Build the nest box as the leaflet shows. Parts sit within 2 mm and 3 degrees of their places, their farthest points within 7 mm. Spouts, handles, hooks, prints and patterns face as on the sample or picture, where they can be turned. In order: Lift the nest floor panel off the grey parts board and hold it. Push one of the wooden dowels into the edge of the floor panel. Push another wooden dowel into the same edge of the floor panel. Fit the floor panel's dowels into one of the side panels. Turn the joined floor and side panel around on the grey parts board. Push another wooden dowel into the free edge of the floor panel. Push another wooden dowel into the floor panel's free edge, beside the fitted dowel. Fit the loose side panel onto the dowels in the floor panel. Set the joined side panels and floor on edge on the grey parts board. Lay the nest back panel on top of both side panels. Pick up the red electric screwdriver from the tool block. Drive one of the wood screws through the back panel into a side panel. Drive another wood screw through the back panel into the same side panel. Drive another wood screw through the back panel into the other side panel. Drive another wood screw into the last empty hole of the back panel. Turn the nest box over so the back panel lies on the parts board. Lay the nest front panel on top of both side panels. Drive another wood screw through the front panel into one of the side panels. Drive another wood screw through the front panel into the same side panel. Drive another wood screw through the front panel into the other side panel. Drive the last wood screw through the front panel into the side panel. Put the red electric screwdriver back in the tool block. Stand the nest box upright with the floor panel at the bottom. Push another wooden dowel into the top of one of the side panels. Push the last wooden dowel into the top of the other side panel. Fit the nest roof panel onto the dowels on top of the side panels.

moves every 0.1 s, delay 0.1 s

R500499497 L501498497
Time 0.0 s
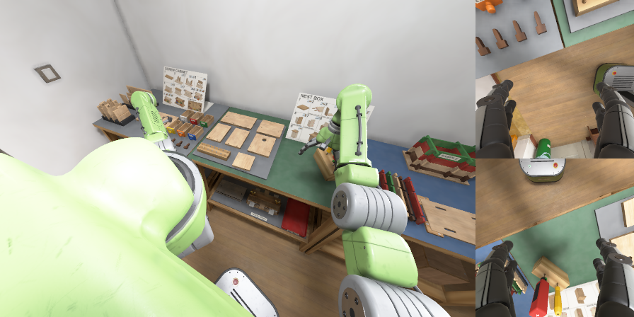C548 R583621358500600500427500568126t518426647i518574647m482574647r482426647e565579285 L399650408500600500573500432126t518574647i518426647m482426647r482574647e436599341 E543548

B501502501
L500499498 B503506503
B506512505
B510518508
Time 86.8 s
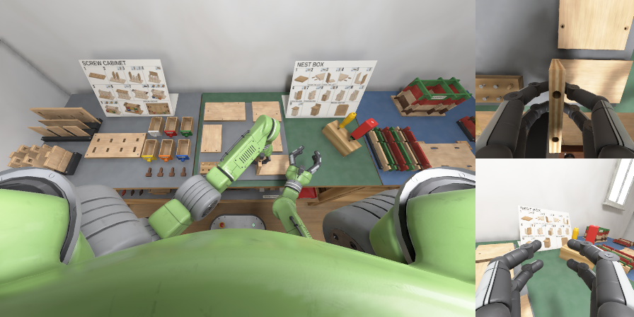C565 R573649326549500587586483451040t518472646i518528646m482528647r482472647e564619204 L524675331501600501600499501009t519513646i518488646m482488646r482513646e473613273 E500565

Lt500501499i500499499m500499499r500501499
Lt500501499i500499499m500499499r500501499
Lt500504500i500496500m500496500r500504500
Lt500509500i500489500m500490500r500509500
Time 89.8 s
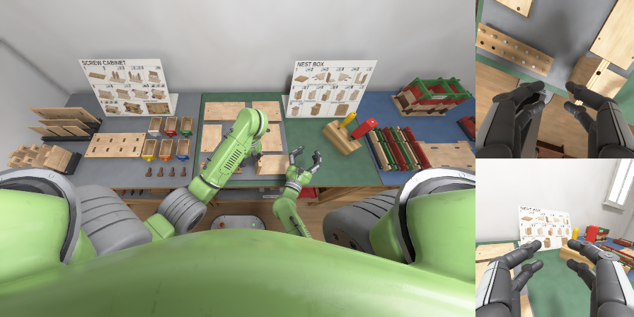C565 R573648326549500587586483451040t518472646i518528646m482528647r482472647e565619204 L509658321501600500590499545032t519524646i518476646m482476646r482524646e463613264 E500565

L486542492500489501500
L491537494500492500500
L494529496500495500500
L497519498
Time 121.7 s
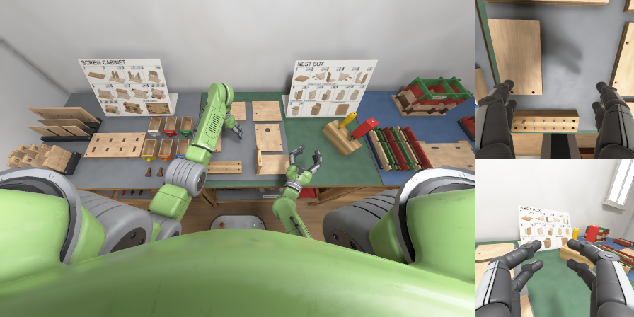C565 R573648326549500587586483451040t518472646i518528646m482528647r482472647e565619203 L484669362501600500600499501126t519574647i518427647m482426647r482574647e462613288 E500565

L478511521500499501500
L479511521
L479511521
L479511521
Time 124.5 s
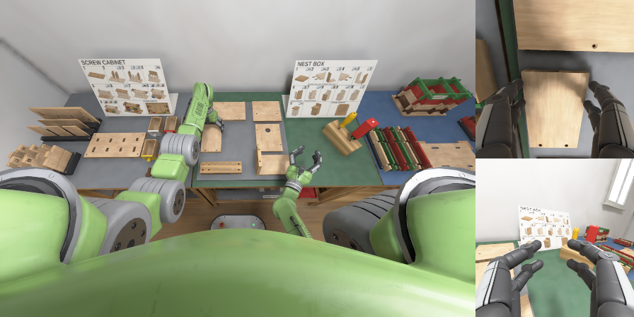C565 R573648325549500587586483451040t518472646i518528646m482528647r482472647e565619203 L462688384500600500600500502108t519564650i518439651m482440651r482561650e456610309 E500565

L500508498t500484502i500527502m500527502r500472502
L500507498t500511496i500486495m500486495r500512496
Lt500514495i500484494m500484494r500514495
Lt500514494i500483493m500483493r500515494
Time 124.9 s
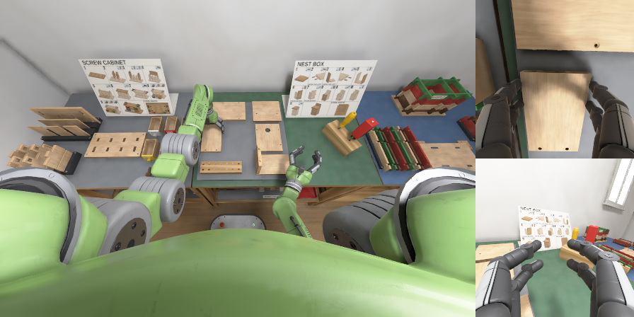C565 R573648326549500587586483451040t518472646i518528646m482528647r482472647e565619204 L462690384500600500600500502111t519565649i518438650m482438650r482564649e456610310 E500565

Lt500505498i500492497m500492497r500507497
Lt500498501i500501500m500501500r500499500
hold
hold
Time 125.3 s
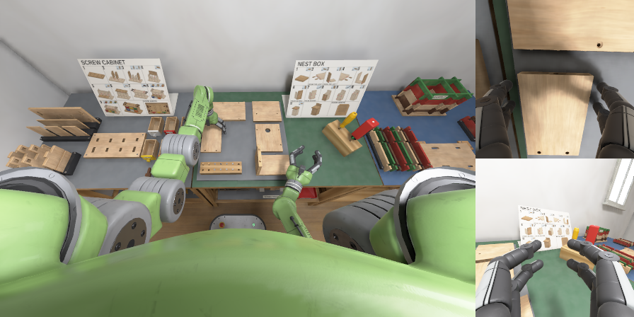C565 R573648325549500587586483451040t518472646i518528646m482528647r482472647e565619203 L463691384500600500600500501126t519573646i518427646m482427645r482573646e456611308 E500565

hold
Lt500497500i500504501m500505501r500496501
Lt500495500i500506501m500507501r500494501
hold
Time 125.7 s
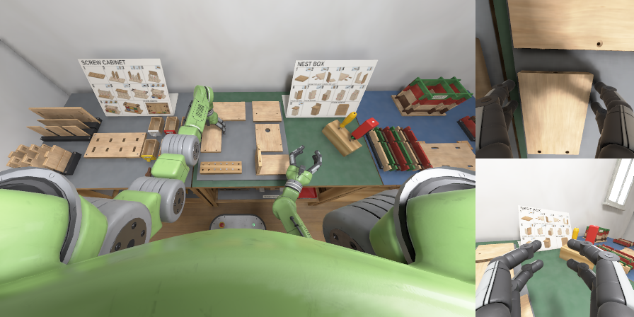C565 R573648325549500587586483451040t518472646i518528646m482528647r482472647e565619203 L463691384500600500600500501123t519570647i518430646m482431646r482570647e456611309 E500565

Lt500496500i500505500m500505500r500495500
Li500504500m500504500r500496500
Lt500498500i500504500m500504500r500496500
Lt500498500i500504500m500504500r500496500
Lt500497500i500504500m500504500r500496500
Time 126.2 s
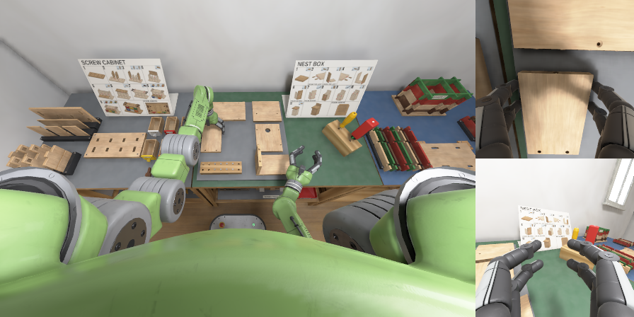C565 R573648325549500587586483451040t518472646i518528646m482528647r482472647e565619203 L463691384500600500600500501110t519564647i518438647m482438647r482563647e456611309 E500565

Lt500496500i500504500m500499500r500501500
Lt500499500i500501500m500501500r500499500
Lt500483502i500526502m500527502r500473502
Lt500465500i500552495m500554494r500446495
Lt500450494i500570482m500570482r500429483
Li500569482m500569482
hold
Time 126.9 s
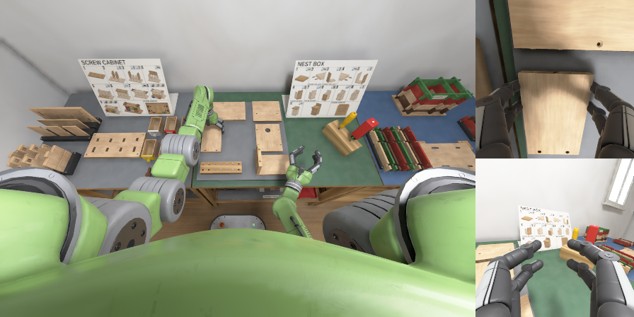C565 R573648325549500587586483451040t518472646i518528646m482528647r482472647e565619203 L463691384500600500600500501102t519560647i518442647m482441647r482560647e456611309 E500565

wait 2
R498499499499500498500 L500498499
R495499499498499495500 L500495499
R490499498496499491500 L502489499500499500500
R486498497494498487500 L506483499500498500500
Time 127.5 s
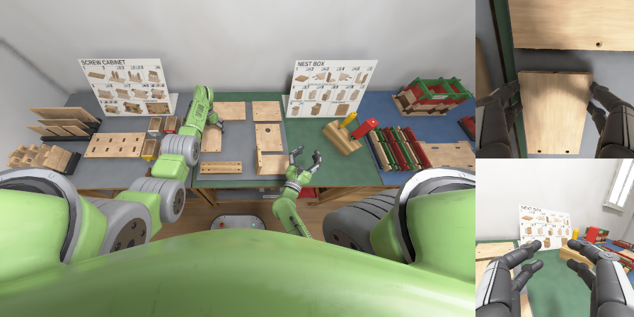C565 R572648325549500587585479452040t518472646i518528646m482528647r482472647e566619204 L463690384500600500600500501102t519560647i518441647m482441647r482560647e456611308 E500565

R484497497492498484500 L514476499500495500500
R482497498492498481500 L521471498500491500500
R480497498491498480500 L528470497499488500500
R479497498491498480500 L533470497499486500500
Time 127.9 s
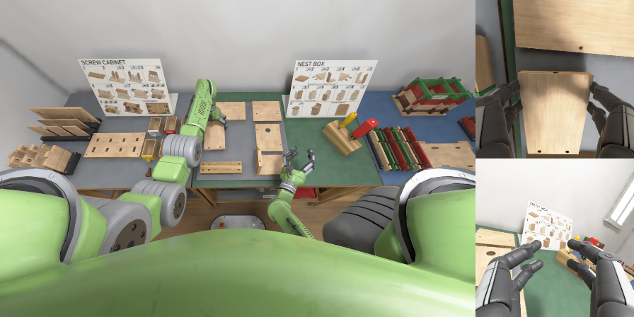C565 R565647325546498589579455458040t518472646i518528646m482528647r482472647e575619209 L468681384500600501600500509102t519560647i518441647m482441647r482560647e459609307 E500565

R479497498491497480500 L536469496499484500500
R479497498491497480500 L536471494499483500500
R480497497491498480500 L535471493500483500500
R479496497491498480500 L533472491499484500500
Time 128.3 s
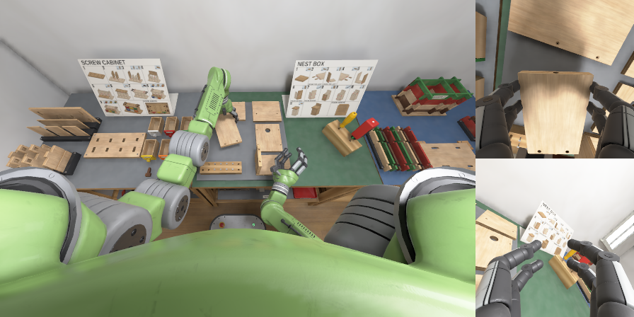C565 R556646324542497591562428469040t518472646i518528646m482528647r482472647e581619217 L483668382500600501594500533102t519560647i518441647m482441647r482560647e465605307 E500565

R479496497491498480500 L532472489499484499500
R479496497491498480500 L531474488500484499500
R479497497491498480500 L530476488500484500500
R479497498491497481500 L529479486499483500500
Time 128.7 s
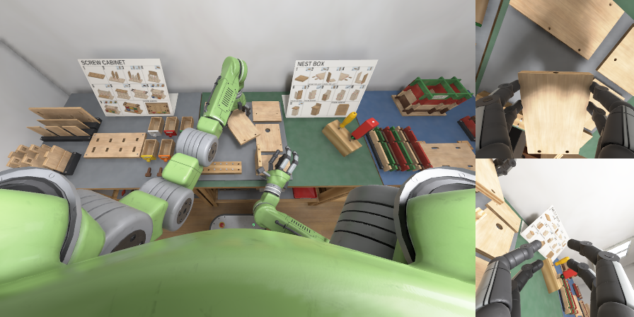C565 R547645323538497592538409481040t518472646i518528646m482528647r482472647e583620226 L498657378500600501583500555102t519560647i518441647m482441647r482560647e472602305 E500565

R480496498491497481500 L527482485499483499500
R481497498492498482500 L526485484499484499500
R485497500493498485500 L525487482500484500500
R490498503495499489500 L524487481500484500500
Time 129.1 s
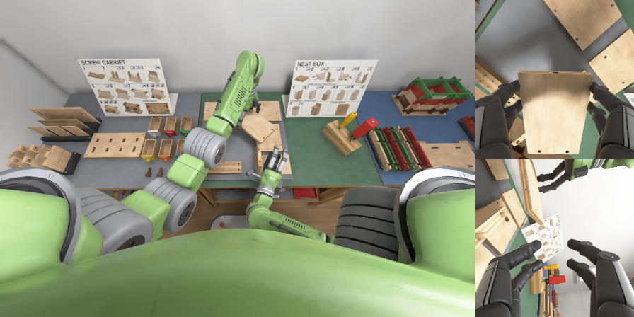C565 R538644323534499594511401495040t518472646i518528646m482528647r482472647e582620232 L511649372500600500567500575102t519560647i518441647m482441647r482560647e478600304 E500565

R496498507497499494500 L522488479499484499500
R500499510 L521488479499484499500
R503499512500500499500 L518489481500486499500
R504499512 L514491483500488500500
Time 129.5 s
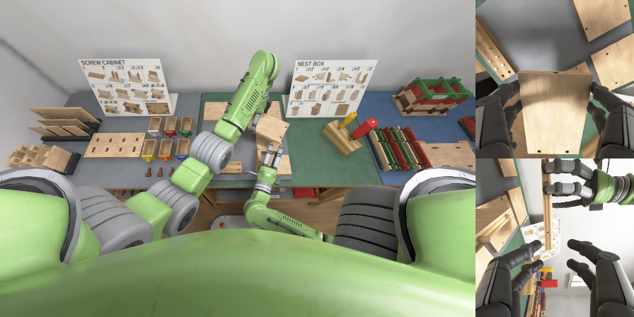C565 R537643326533500594500400500040t518472646i518528646m482528647r482472647e579620231 L521644364500600500546500589102t519560647i518441647m482441647r482560647e482599300 E500565

R502500508 L509493487499492500500
R500500504 L505495492499495499500
R500499502 L502497496
hold
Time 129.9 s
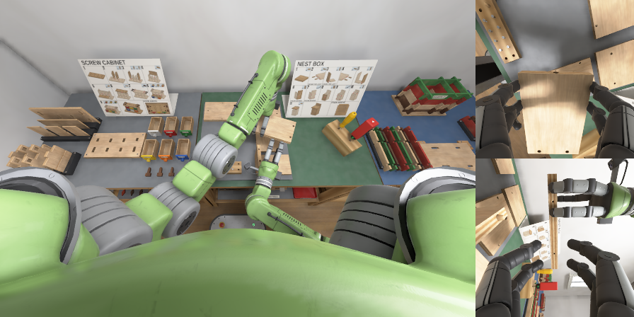C565 R538643331533500594500400500040t518472646i518528646m482528647r482472647e576621228 L526642359500600500533500594102t519560647i518441647m482441647r482560647e484599297 E500565

hold
hold
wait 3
L498499499
hold
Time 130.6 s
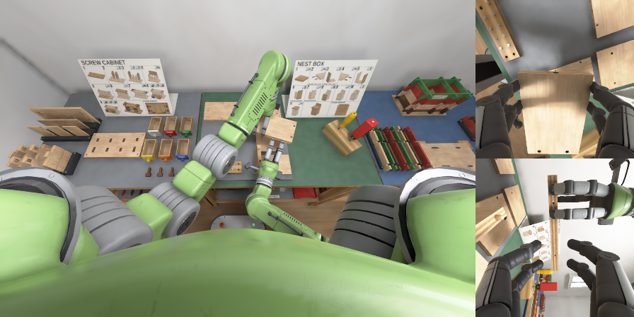C565 R538643331533500594500400500040t518472646i518528646m482528647r482472647e576621228 L526641359500600500533500594102t519560647i518441647m482441647r482560647e484599297 E500565

hold
hold
R500500501t500504500i500496500m500495500r500505500
R501500504
R502500508t500504500i500496500m500495500r500505500
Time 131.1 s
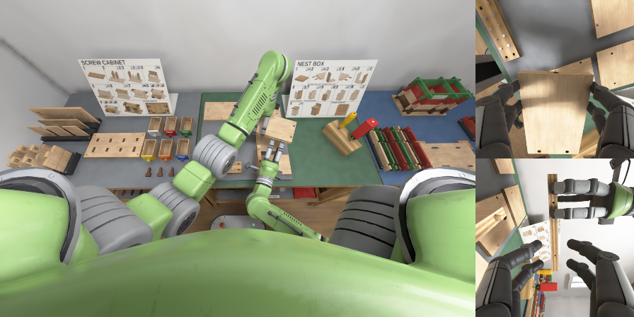C565 R538643332533500594500400500036t518474646i518526646m482526647r482474647e576621228 L526641359500600500533500594102t519560647i518441647m482441647r482560647e484599297 E500565

R503500512499500500500t500503500i500495499m500495499r500506499
R504499514t500516495i500477492m500477491r500523491
R504499514500500501500t500502500i500497500m500496499r500504499
R504499513t500498501i500503502m500504502r500495502
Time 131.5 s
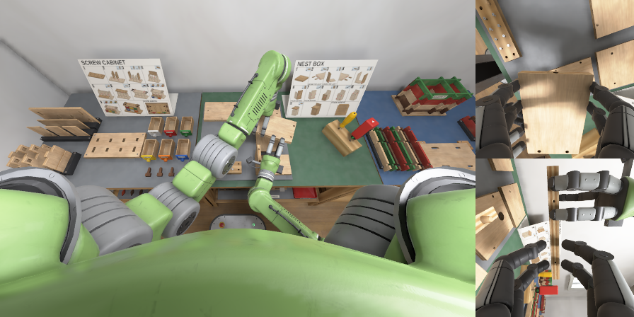C565 R540643338534501594500400501013t518484644i518513643m482512643r482488643e572622226 L526641359500600500533500594102t519560647i518441647m482441647r482560647e484599297 E500565

R504500512i500511505m500512505r500488505
R504499512i500507502m500509502r500492502
R503499509i500502500m500503500r500497500
R502499506
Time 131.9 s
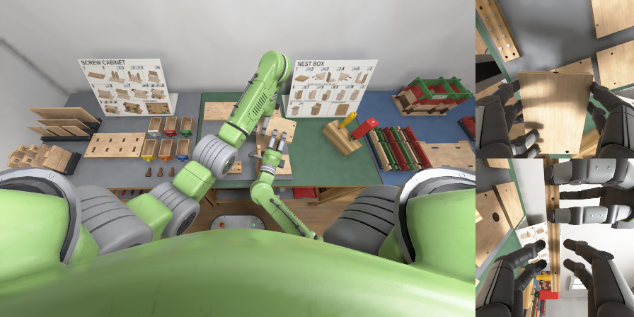C565 R543643343534501594501400501028t518478646i518522647m482523647r482478647e567623225 L526642359500600500533500594102t519560647i518441647m482441647r482560647e484599297 E500565

R500499503m500499500r500501500
R499499501
hold
hold
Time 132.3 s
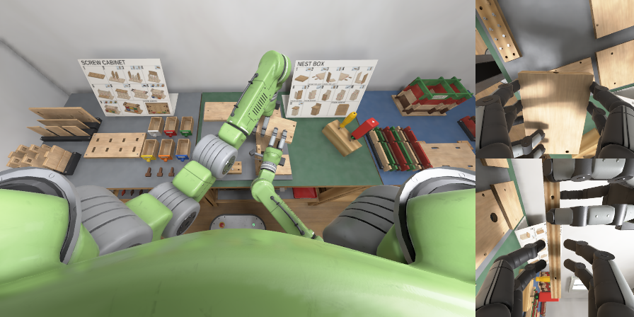C565 R543643345534501594501400501028t518478646i518522646m482522647r482478647e566624225 L526642359500600500533500594102t519560647i518441647m482441647r482560647e484599297 E500565

hold
Rt500505500i500495500m500495500r500505500
hold
Rm500495500r500505500
Rt500505500i500495500m500495500r500505500
Ri500495500m500495500r500505500
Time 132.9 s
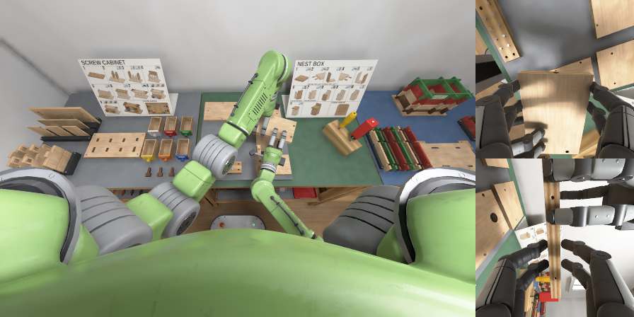C565 R543643345533501594501400501018t518483646i518517646m482518647r482483647e566624225 L526641359500600500533500594102t519560647i518441647m482441647r482560647e484599297 E500565

Rt500504500m500495500r500505500
Rt500500501i500495500m500495500r500506500
Rt500507497i500489496m500489496r500511496
Rt500523488i500468482m500468482r500532481
Rt500535476i500454464m500453463r500547462
Rt500537473i500451458m500450457r500550456
